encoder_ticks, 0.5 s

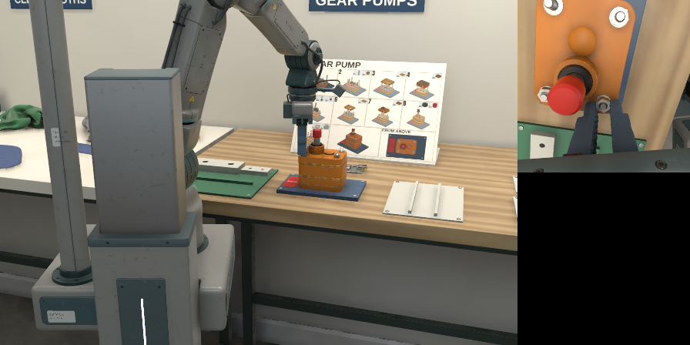R joints -77 -14 -118 119 -15 55 59, 320 -288 103, 0 0 -100, -100 5 0, 12. Torso joints 447. Camera -1068 -212 492, 95 2 -31, 2 -100 -1
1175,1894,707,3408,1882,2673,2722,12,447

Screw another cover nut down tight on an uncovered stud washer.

1107,1913,625,3403,1914,2669,2977,0,448
